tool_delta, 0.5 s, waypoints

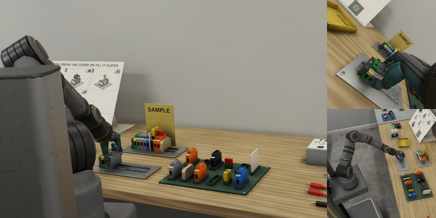R -190 517 1514, 3 98 19, 47 -18 86, 34, tips 11 8 104, 10 72 105, 6 37 53. Base. Camera 555, -2 24 97, 100 7 0

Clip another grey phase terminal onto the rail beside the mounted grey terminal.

R501496516500500500484t507546483i507455485m500500499 B500500500
